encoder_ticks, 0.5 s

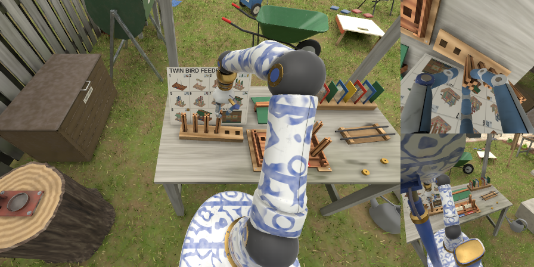R joints 10 39 23 87 -17 57 -68, 577 56 982, 0 0 -100, 6 100 0, 26, tips 0 -28 147, 16 6 147, -17 7 147. Torso joints 578. Base. Head 0 54. Camera 14 151 1593, 59 0 -81, 0 -100 0
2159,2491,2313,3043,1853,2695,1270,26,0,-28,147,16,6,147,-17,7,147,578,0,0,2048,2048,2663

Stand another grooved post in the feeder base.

2282,2361,2333,3072,1902,2788,1140,11,0,-29,147,8,5,144,-8,5,144,579,0,0,2048,2049,2663
